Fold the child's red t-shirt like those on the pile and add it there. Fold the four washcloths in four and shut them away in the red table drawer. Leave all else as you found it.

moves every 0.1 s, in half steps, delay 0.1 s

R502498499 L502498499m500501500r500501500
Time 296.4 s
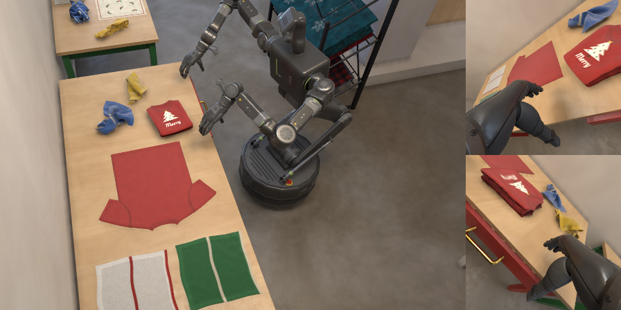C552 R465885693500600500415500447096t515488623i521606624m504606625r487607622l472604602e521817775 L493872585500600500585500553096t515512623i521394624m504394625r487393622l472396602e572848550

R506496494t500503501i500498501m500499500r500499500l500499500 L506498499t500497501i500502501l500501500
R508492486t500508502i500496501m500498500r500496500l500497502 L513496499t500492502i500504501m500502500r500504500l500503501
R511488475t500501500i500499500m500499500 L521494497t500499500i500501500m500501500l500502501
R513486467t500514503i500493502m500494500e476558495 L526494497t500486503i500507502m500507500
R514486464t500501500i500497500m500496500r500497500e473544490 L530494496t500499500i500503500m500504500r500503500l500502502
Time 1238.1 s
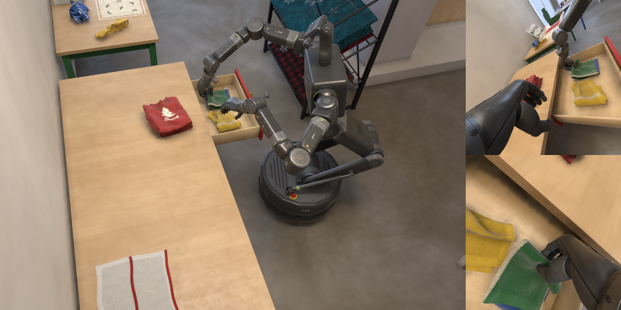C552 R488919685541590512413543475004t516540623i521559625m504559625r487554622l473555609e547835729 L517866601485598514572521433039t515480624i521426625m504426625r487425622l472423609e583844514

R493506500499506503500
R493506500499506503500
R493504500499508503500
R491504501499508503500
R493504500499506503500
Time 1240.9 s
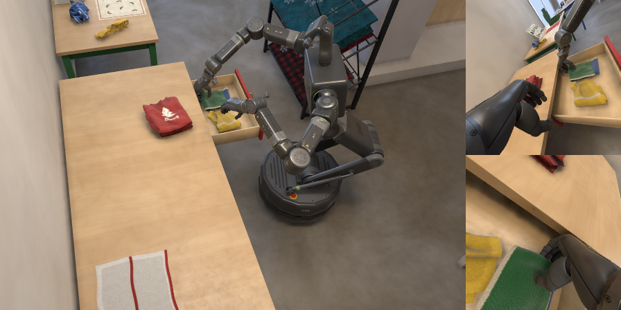C552 R481921684525597506405525479039t515520624i521574625m504574625r487575622l473577609e548835732 L518866601485598514572521433039t515480624i521426625m504426625r487425622l472423609e583844514

R489480497496498514500t500496500i500505500m500509500r500505500l500504500e503486505
R489474497497498515500i500503500m500508500
R492462493497496515500m500508500
R495448491496494516500
R498432489496492516500m501508500
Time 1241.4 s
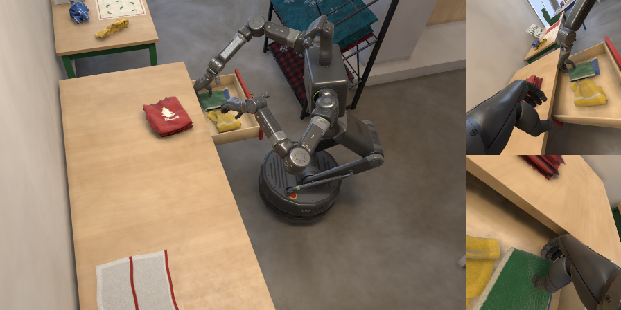C552 R480919684515599503404515478048t515515624i521579625m504578625r487580622l473581609e550833735 L518866601485598514572521433039t515480624i521426625m504426625r487425622l472423609e583844514

R501420486496490516500
R501414481495490519500m501511500e518458522
R501418478497490518500m500513500
R505428476497492515500m500513500
R511442480497494511500m500505500
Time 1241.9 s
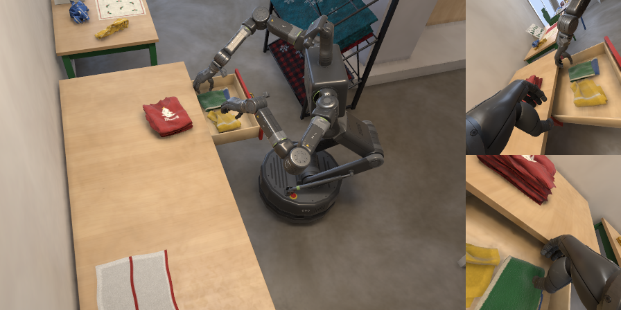C552 R481902680500600500404500471052t515515624i521579625m504584625r487580622l473581609e555824742 L518866601485598514572521433039t515480624i521426625m504426625r487425622l472423609e583844514

R516442477496494509500m500498500
R518444471496494509500m500493500
R519444466496494509500m500493500
R521444460496494509500e501478495
R522446455496494509500e502472492
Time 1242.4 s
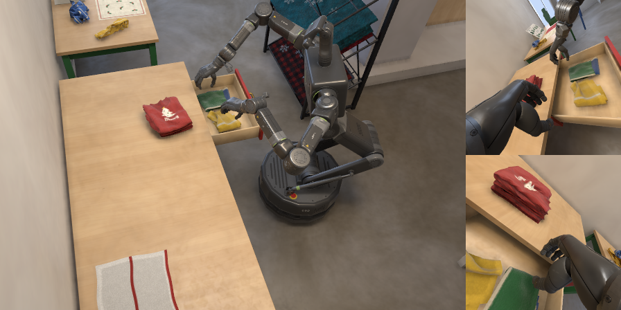C552 R484890674492600497406492467051t515515624i521579625m504582625r487580622l473581609e557820744 L518866601485598514572521433039t515480624i521426625m504426625r487425622l472423609e583844514

R522446450496496509500
R522444446496496509500
R523452447498496508500
R516466463499496505500
hold
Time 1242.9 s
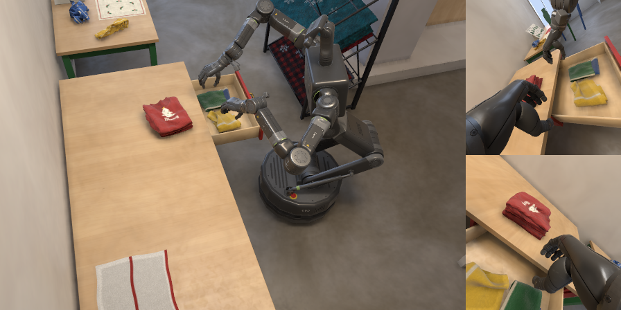C552 R489876661484599494409483463050t515515624i521579625m504580625r487580622l473581609e556814740 L517866601485598514572521433039t515480624i521426625m504426625r487425622l472423609e584844514

hold
hold
hold
R507512496t500502500i500499500r500499500
R516528491499498503500t501507500i500496500m500498500r500497500l500498500
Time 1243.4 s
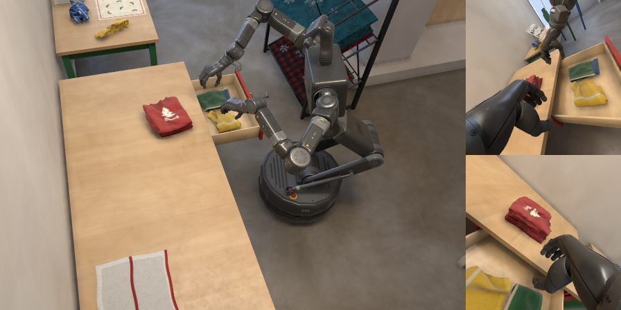C552 R489876660484599494409483463050t515515624i521579625m504580625r487580622l473581609e556814740 L517866601485598514572521433039t515480624i521426625m504426625r487425622l472423609e584844514

R525550483t501500500i500499500m499500500
R530562480499496503500t500506500i500497500m500498500r500496500l500496500e485538495
R531568477498496501500t500501500m500498500l500499500e484542493
R529568478498496501500t500503500i500496500m500495500r500496500l500496500e485542490
R525560483498496504500i500497500m500495500e489542493
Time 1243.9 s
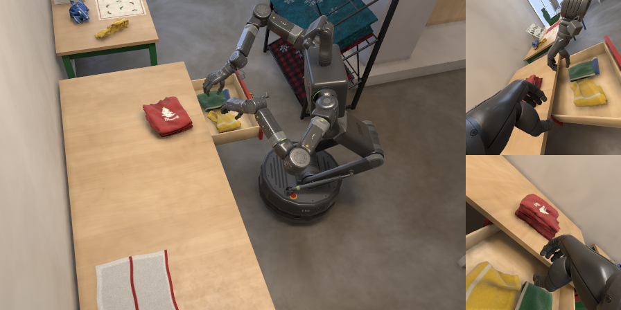C552 R494888656483598493410481461042t515520624i521576625m504578625r487576622l473578609e554821739 L518866601485598514572521433039t515480624i521426625m504426625r487425622l472423609e583845514

R523562489t500503500i500496500m500495500r500496500l500496500
R517558493499498503500t500501500i500499500m500501500
R511554496499498503500t500508499i500496500m500499500
R509550499t499500500i500499500
R508550502t500507499i500496499m500496499
